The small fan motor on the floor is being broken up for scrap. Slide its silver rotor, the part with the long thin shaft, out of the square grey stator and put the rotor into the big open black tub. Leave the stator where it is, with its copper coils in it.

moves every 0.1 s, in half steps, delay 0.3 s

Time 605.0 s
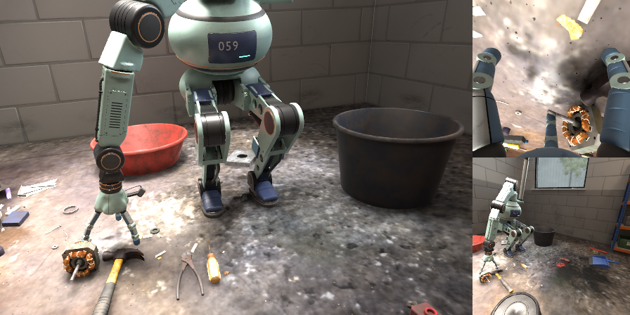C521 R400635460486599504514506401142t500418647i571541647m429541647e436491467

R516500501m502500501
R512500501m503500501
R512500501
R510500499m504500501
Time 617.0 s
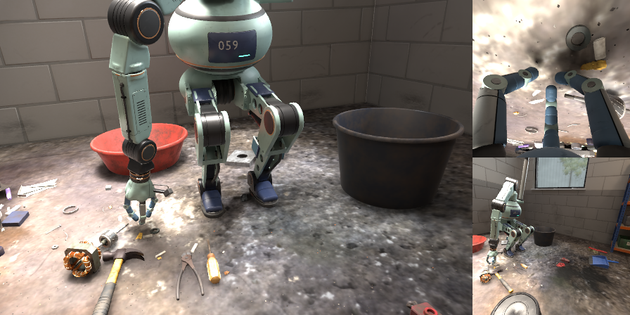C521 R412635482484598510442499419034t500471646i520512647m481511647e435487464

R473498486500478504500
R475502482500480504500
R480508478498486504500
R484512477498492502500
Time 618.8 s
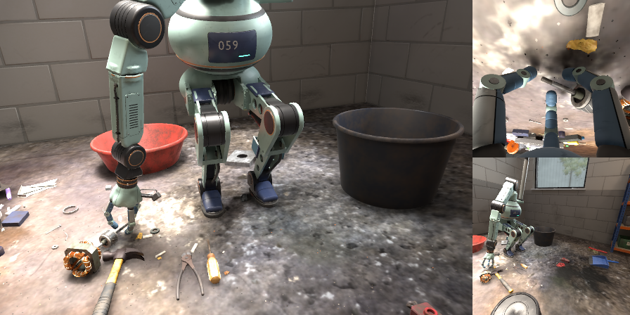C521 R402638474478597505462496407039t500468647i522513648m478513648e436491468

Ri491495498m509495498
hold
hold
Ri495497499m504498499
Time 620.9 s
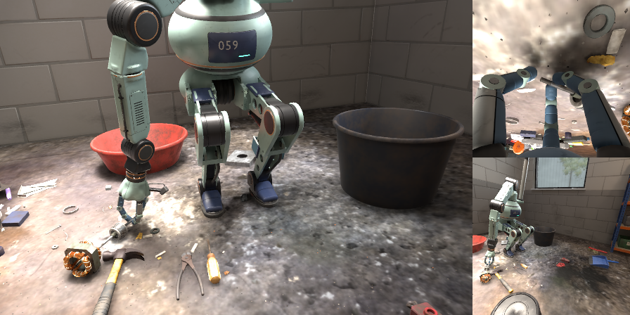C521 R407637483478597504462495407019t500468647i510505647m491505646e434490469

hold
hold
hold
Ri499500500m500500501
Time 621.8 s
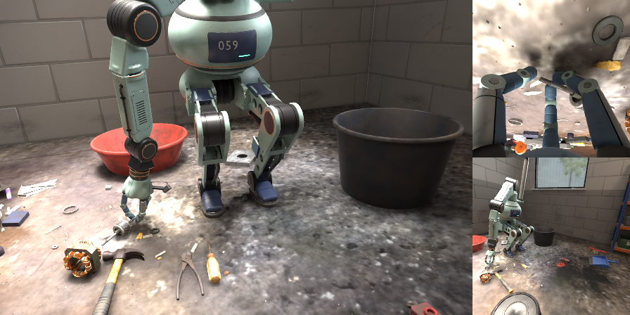C521 R408637485478597505462496407020t500468647i511505647m490504647e434490469

Rt500493500i520513500m480512501
Rt500501500i512508500
Rt500506499i503502500
Rt500506500
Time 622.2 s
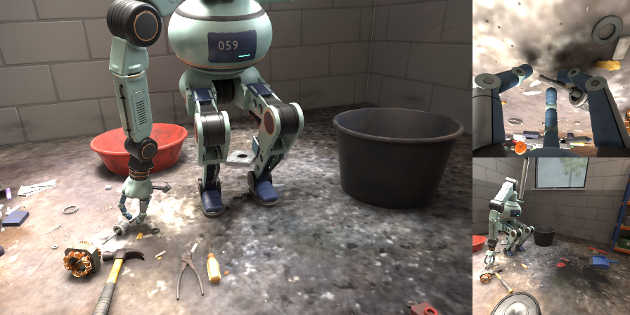C521 R408637485478597505462496407043t500459647i521511646m480512646e434490469

Rt500503500
hold
R500498500
hold
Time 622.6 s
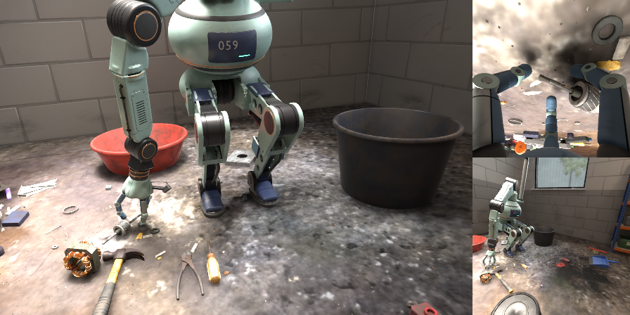C521 R408637485478597505462496407060t500461646i533519646m468519647e434490469

R500492500
R500484500
R498476498500494500500
R497466494502484502500
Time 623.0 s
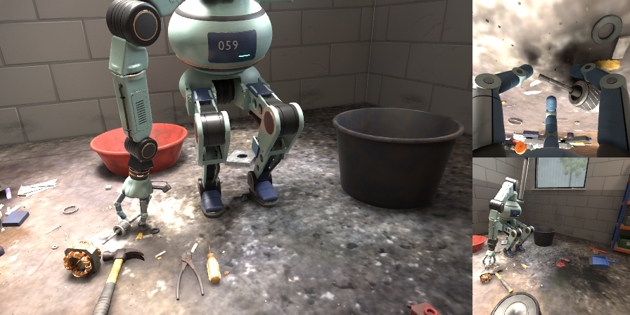C521 R408637485478597505462496407060t500462647i533519646m467519647e434490469

R495460488504476502500
R490464477504470502500
R487476469504468502500
R485486463504466502500
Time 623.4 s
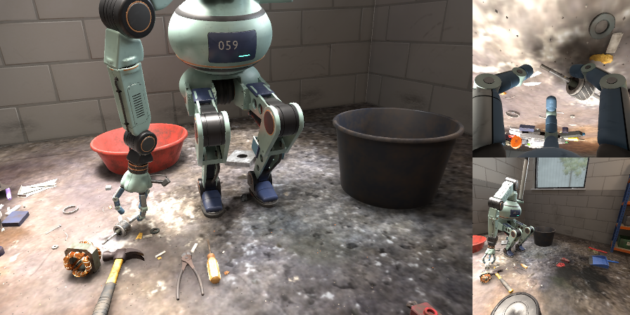C521 R408630484477597503470496405060t500462647i533519646m467519647e431485466

R487500463504468502500
R487512463504470502500
R489524469504474502500
R492536477502482500500
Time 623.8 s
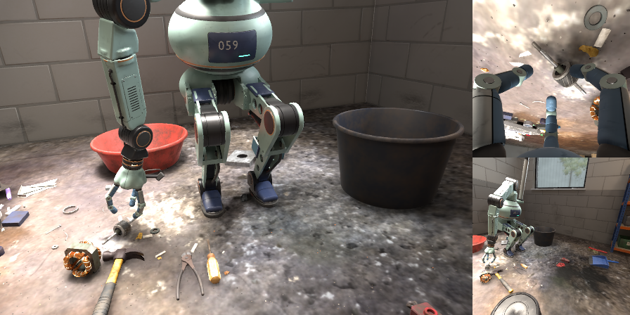C521 R405626477475597500494499400060t500462647i533519646m467519647e430479462

R493538483502490500500
R495532492500496500500
R494526495
R496518500
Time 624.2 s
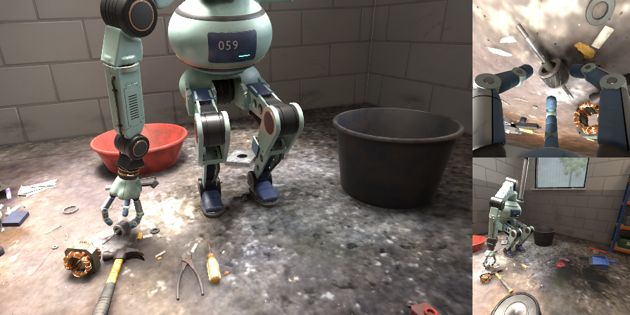C521 R403633471474597498512501401060t500462647i533519646m467519647e435486464

R498508500
R500504500
hold
hold
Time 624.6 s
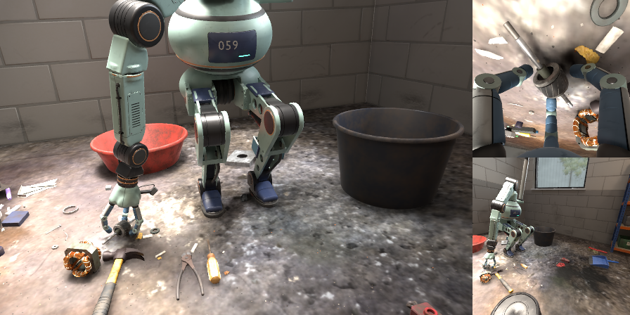C521 R402637470474597498512501401060t500462647i533519646m467519647e436490467

hold
Rt500505500i496498500m504497500
hold
Rt500505500m504497500
Rt500505500i496498500m504498500
Rt500505500m504498500
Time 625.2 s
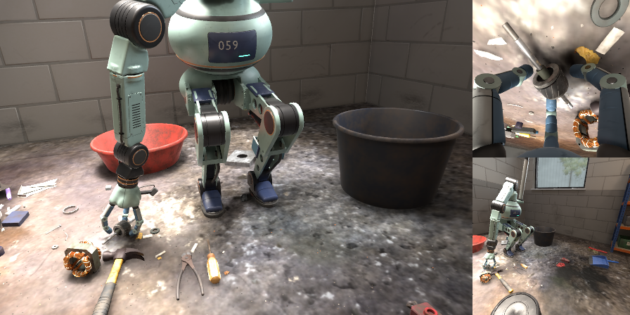C521 R402637470474597498512501401058t500463647i533519646m468519647e436491467

Rt500505500i496498500m504498500
Rt500505500i497498500m504498500
Rt500500499i497498501m504498500
Ri499499500m504498500
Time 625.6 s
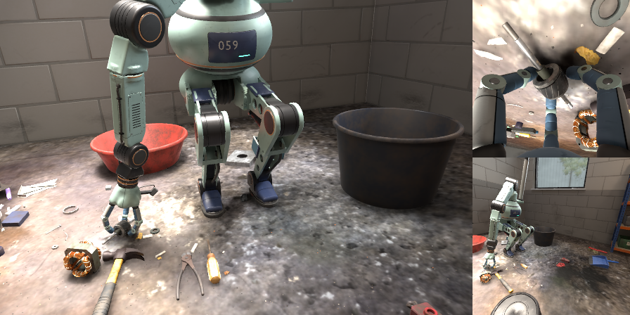C521 R402637470474597498512501401045t500470647i527516646m473515647e436491467

Rt500506498i495497498m506497498
Rt500518494i482490491m518489491
Rt500527489i471483483m529483482
Rt500528486i467481479m532480478
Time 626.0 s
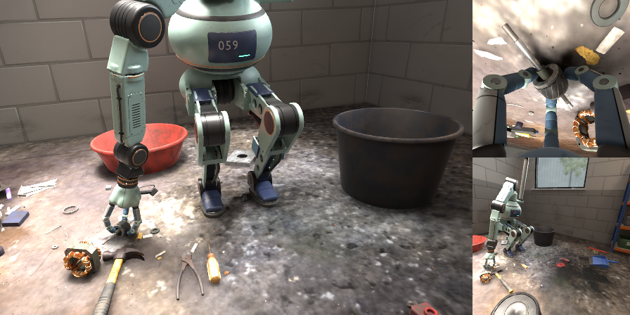C521 R402637470474597498512501401041t500471646i526515647m477514647e436491467

Rt500522490i474484486m526484484
Rt500519492i478486489m522485487
hold
hold
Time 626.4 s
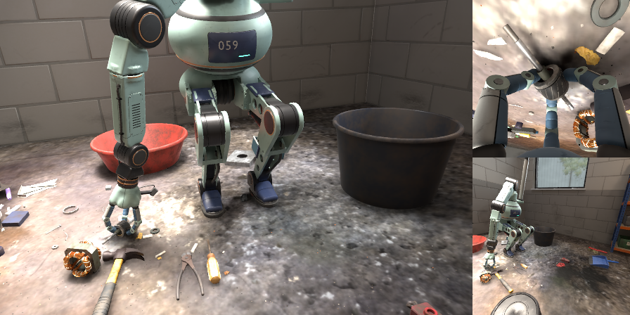C521 R402637470474597498512501401036t500475646i523514645m479513646e436491467

R500490500
R500478500
R498458500t500521490i476486487m524485486
R498436498
R501416486498500502500t500524489i473485485m527483483
R505404470494498503500t500526487i470483482m530482480
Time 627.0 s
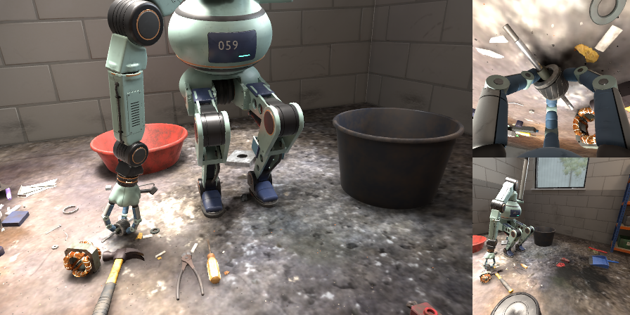C521 R402635470474597498512501401036t500474646i524514646m479513646e435489466

R508410451490498503500t500527486i468482481m531481479
R514418433488496503500
R523430422486496503500
R531438418486496501500
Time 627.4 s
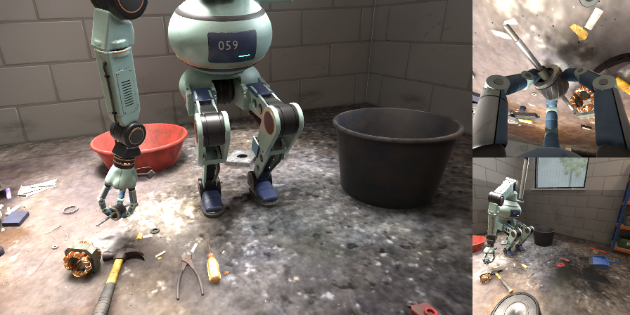C521 R402618467473596495513498401036t500475646i523514646m479514646e430472456

R539442417486494499500
R545446418488492499500
R553450418488490497500
R559452421490490497500
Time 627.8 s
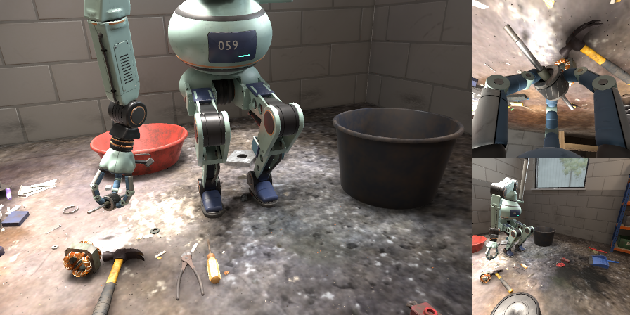C521 R406602450471595485516489402036t500475646i523514646m479514646e434457445

R563456427492492497500
R568456430492490495500
R572458434492490495500
R576460436494490495500
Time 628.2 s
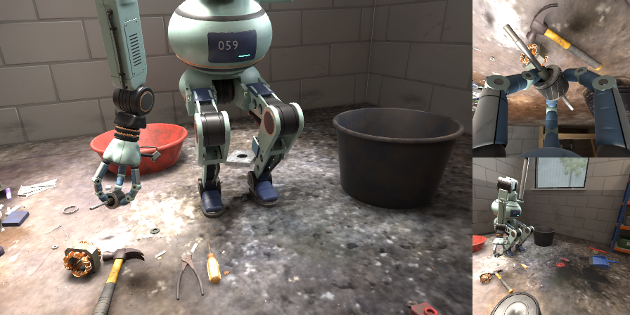C521 R418591432474593475522480404035t500475646i523514646m479513646e444447435

R581462441495488494500
R585464447495488494500
R591464452497488494500
R592464458499488494500
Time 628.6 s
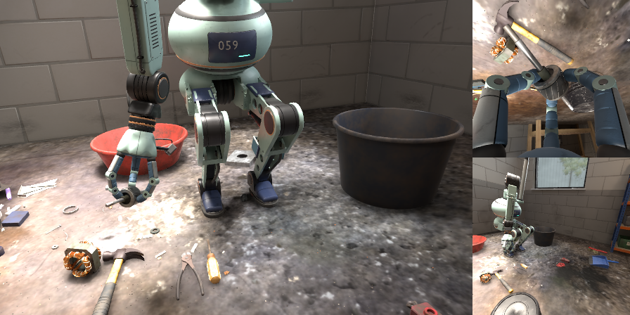C521 R434582417478593469528475407035t500475646i523514646m479513646e457437428

R594466462499488494500
R597470468497488494500
R601470473497488494500
R600472479499488494500
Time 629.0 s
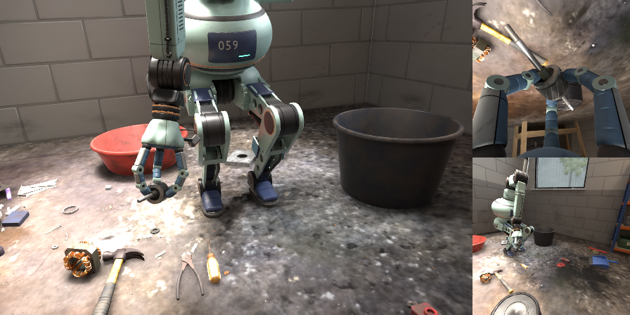C521 R456574405486593465535471411035t500475646i523514646m479513646e475427423

R602472485501488494500
R605472489501488494500
R603476497501488492500
R604476501501486492500
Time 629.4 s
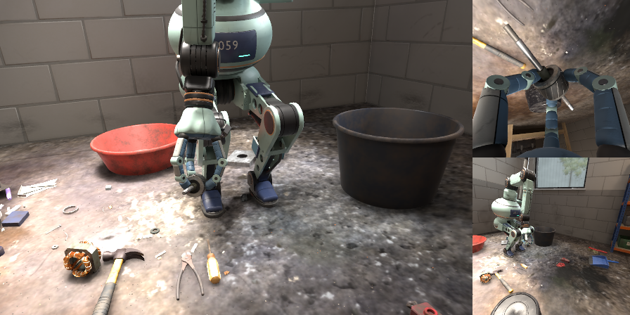C521 R478568400493592462542468415035t500475646i523514646m479513646e491421422

R606476505501486494500
R605478511501486494500
R603480517501486492500
R602480523501486492500
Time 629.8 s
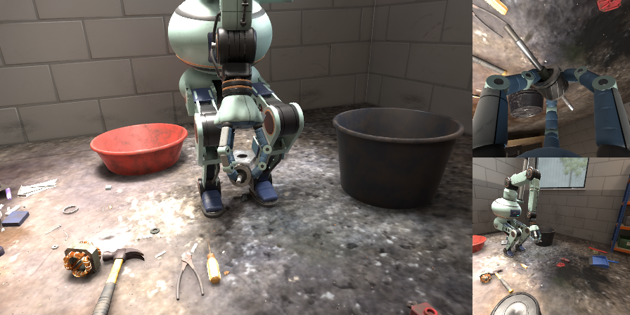C521 R501562399501593463548467419035t500475646i523514646m479513646e505416424

R604480529503488494500
R600480531503488494500
R599482537503486494500
R597484542503486494500
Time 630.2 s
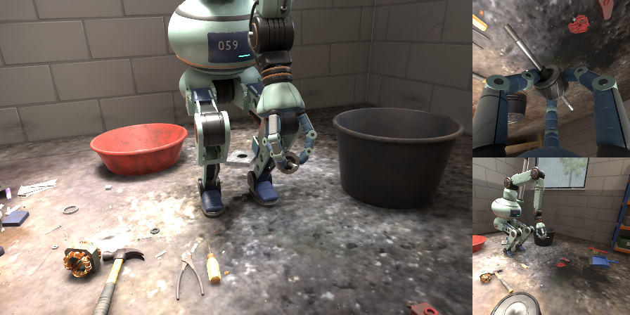C521 R522559403508593464554465423035t500475646i523514646m479513646e516413427

R594484546503486494500
R592484550503486494500t500527485i469483481m532482479
R592484556503486494500
R589486560505486494500
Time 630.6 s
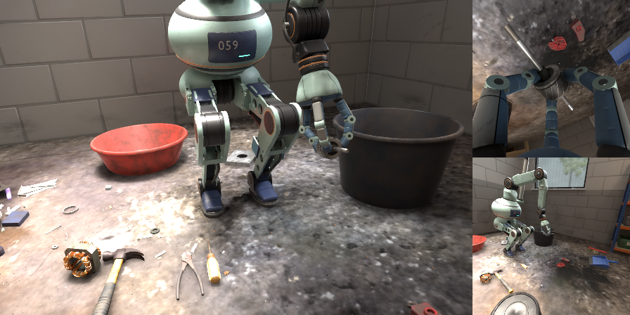C521 R544555411515593467560464428035t500475646i523514646m479513646e529409433

R585486564505486494500
R583486567503484494500
R578488571503486494500
R578490575504486496500
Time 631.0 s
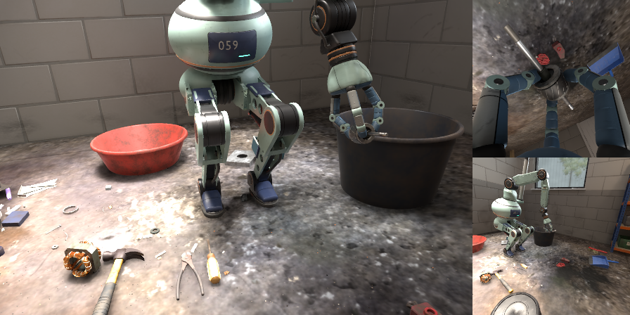C521 R564552423522593471566464434035t500476646i523515646m479514646e541406440

R572492576504486496500
R571492580504484496500
R565494582504486496500
R563496588504486496500
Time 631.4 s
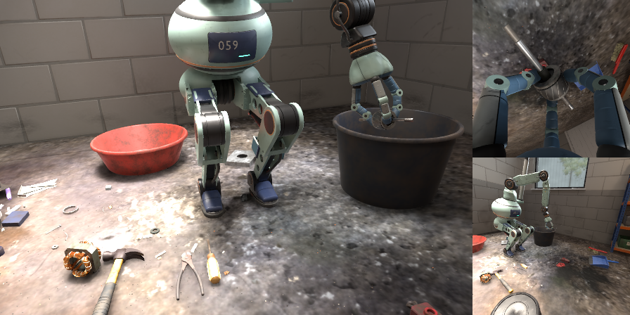C521 R581550439528593475571463440035t500476645i523515646m479514646e553405450

R558500591504486498500
R554504593504486498500
R552508595504486498500
R546512594504486500500
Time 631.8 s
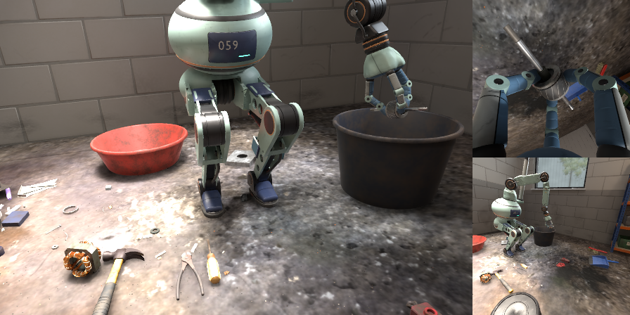C521 R596549457532593481577463447035t500476645i523515646m479514646e563404461

R542518596504488502500
R538524598504488502500
R532534595504488502500
R526546593504490502500
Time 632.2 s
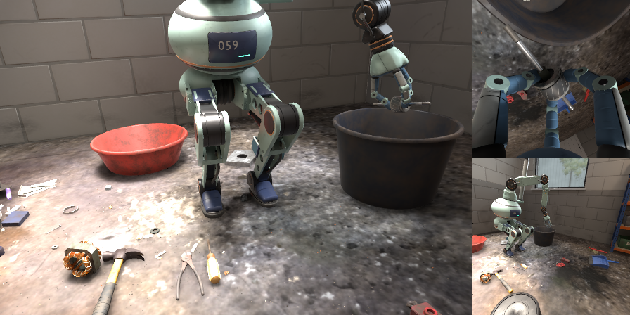C521 R608551478534593487582464455035t500476645i523515646m479514646e571407475

R517560586502492504500
R510566575501496506500
R503566558503498506500
R496560542501498506500
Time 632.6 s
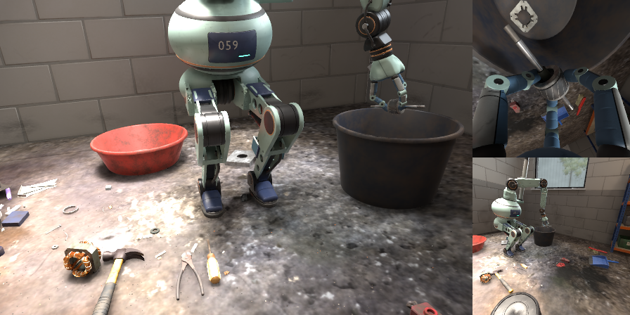C521 R615559500532594492586467461035t500476645i523515646m479514646e579415489

R496544524502500504500
R495530514
R497514506
R500502502500500500500
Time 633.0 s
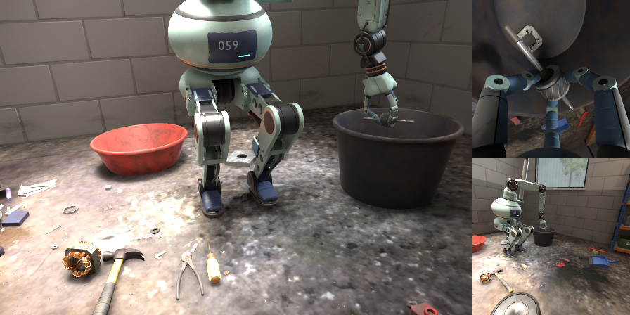C521 R615574513528596493588472463035t500476645i523515646m479514646e583429500

R500498500
hold
R500502500
R500522500
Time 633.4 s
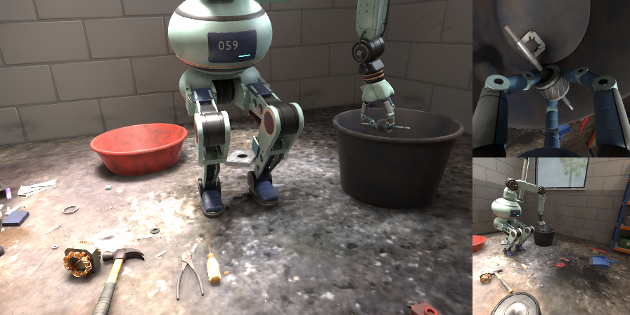C521 R614578515527596494589473462035t500476645i523515646m479514646e583433501

R500548498502500502500
R500574498
R500594498502502500500
R500602500502502500500
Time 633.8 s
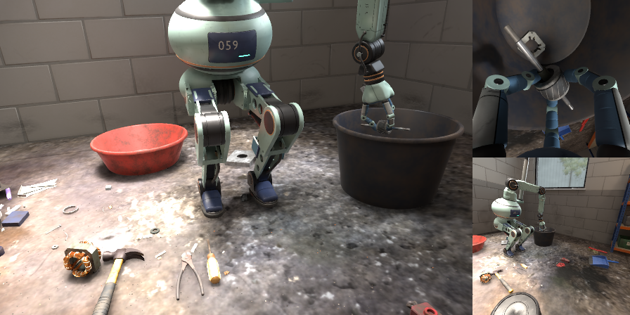C521 R614582515526596494589474462035t500476645i523515646m479514646e583438501

R500602500
R500600498500500500500
R500600498
R502584500
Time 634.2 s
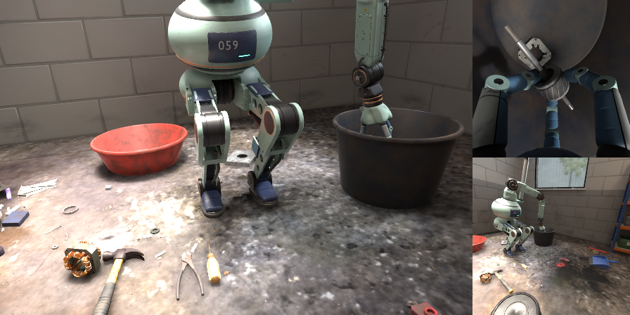C521 R614600515525597495589475461035t500476645i523515646m479514646e580455502

R502566500
R502548500
R502536500500500500500
R504522500
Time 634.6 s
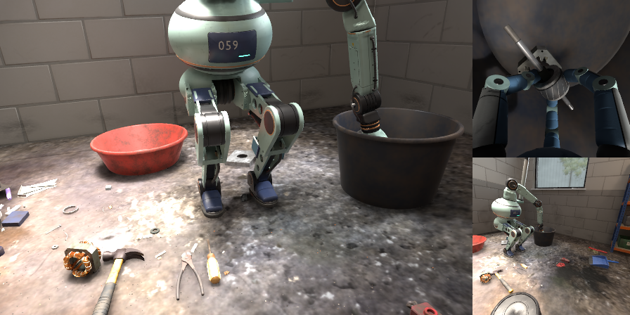C521 R614621514525597495589476461035t500476645i523515646m479514646e571477505

R502514500
hold
hold
hold
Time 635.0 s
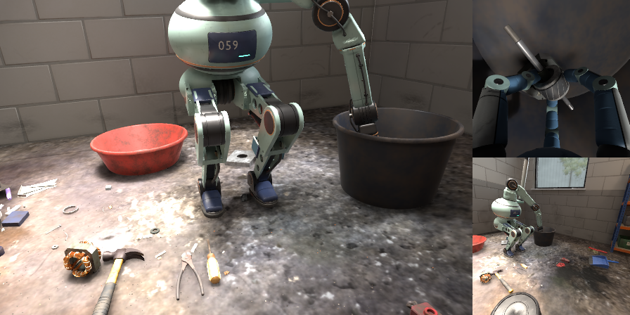C521 R614629515525597495589475461035t500476645i523515646m479514646e564489509

R502500500
hold
Ri469483482m532483479
hold
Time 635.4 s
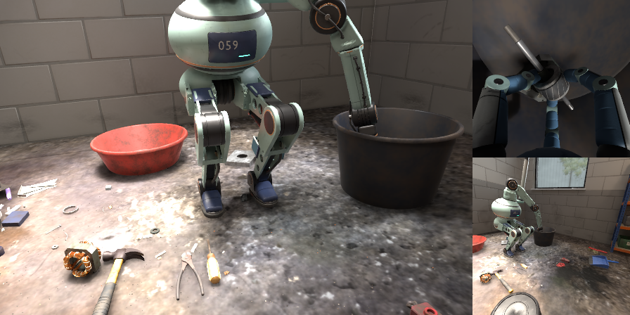C521 R614630515525597495589475461035t500476645i523515646m479514646e563490509

hold
hold
R500500498
hold
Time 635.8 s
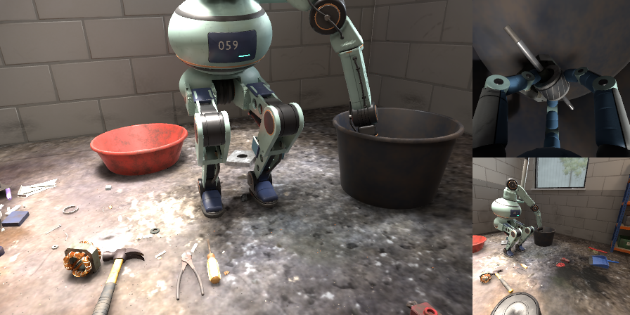C521 R614630515525597495589475461035t500476645i523515646m479515646e563490509

hold
hold
R500502500t500514494i483490493m517490492
Rt500499500i499500500m501500500
Rt500498500i502501500m499501500
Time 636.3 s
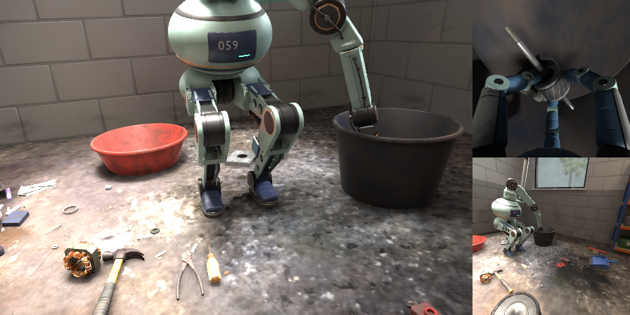C521 R614630514525597495589475461035t500476645i523515646m479515646e563490509

R500502502t500495500i503501500m497501500
Rt500492501i506502500m493503500
Rt500490501i507502500m492502500
Rt500493501i504500500m493501500
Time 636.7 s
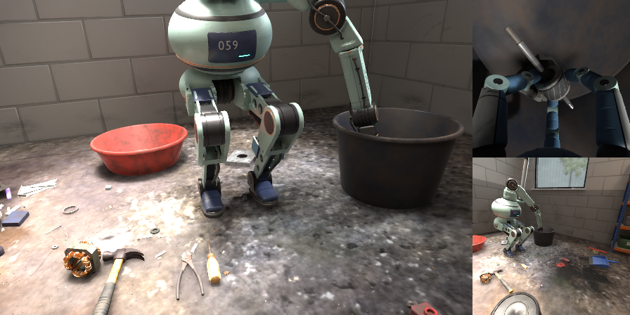C521 R615630514525597495589475461040t500475645i525517646m477517647e563490509

Rm497500500
R500494500
R500484500
R502466500m502498499
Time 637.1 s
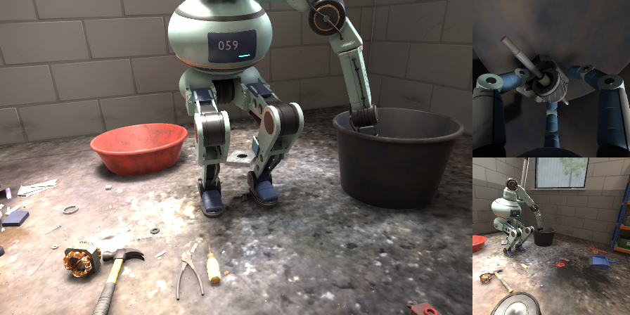C521 R615630514525597495589475461055t500466646i531519647m469519647e563490509

R500448502
R500426502
R500404502m501500500
R498394500500500500500
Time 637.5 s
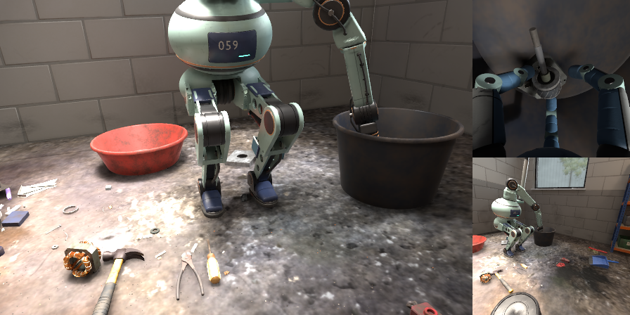C521 R615626514525597495589475461056t500465646i531518646m468519647e567485508

R498390500
R498388500
R498390500
R498390500
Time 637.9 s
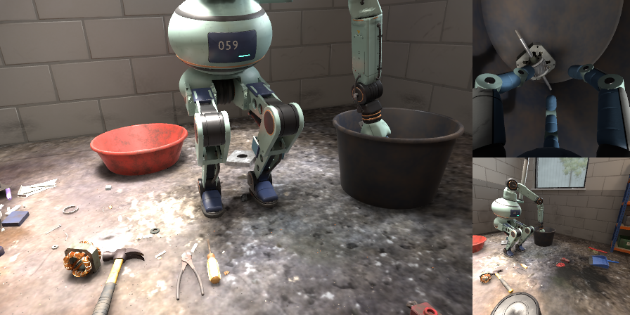C521 R615605515525597495588475461055t500465646i531518646m470518646e580457502

R498392500
R498398500
R498414500
R500436500
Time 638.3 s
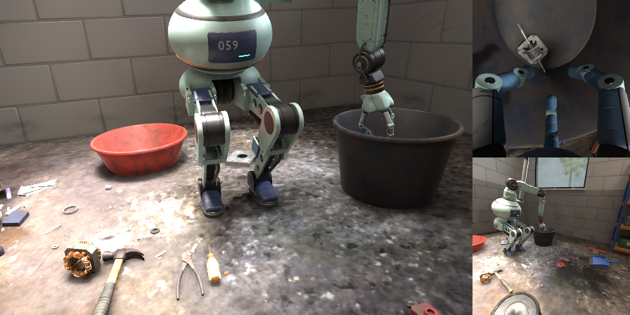C521 R615581515525597495588475461055t500465646i531518646m470518646e583432501

R500454500
R500472500
R500490500
hold
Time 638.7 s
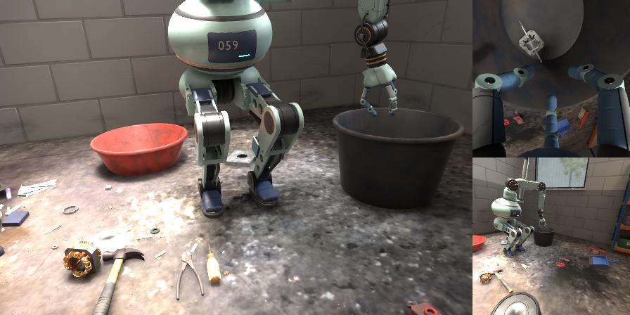C521 R614565515525597495589475461055t500465646i531518646m470518646e582420500

hold
hold
hold
hold
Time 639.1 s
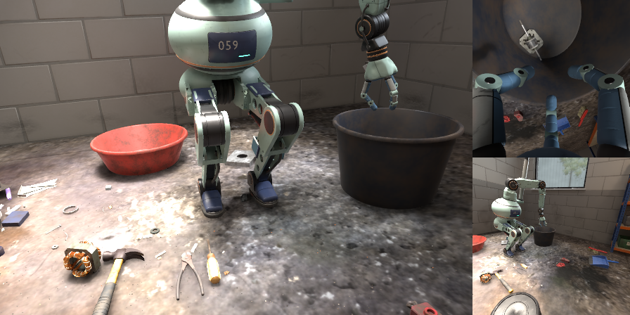C521 R615561515525597495589475461055t500465646i531518646m470518646e582416500

hold
hold
hold
hold
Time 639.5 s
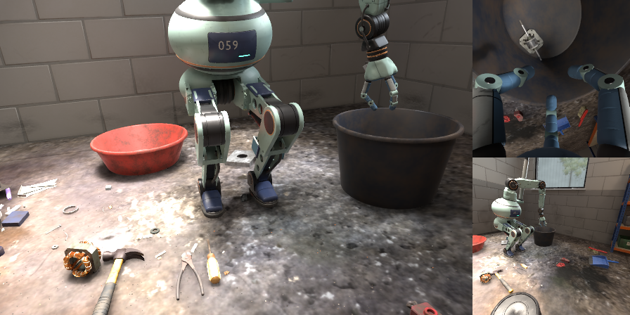C521 R615561515525597495589475461055t500465646i531518646m470518646e582416500

hold
hold
hold
hold
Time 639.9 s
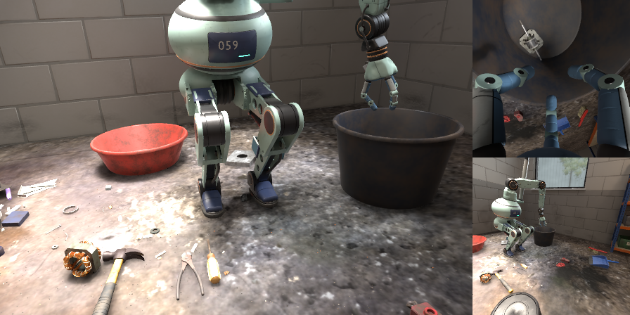C521 R615561515525597495589475461055t500465646i531518646m470518646e582416500

done
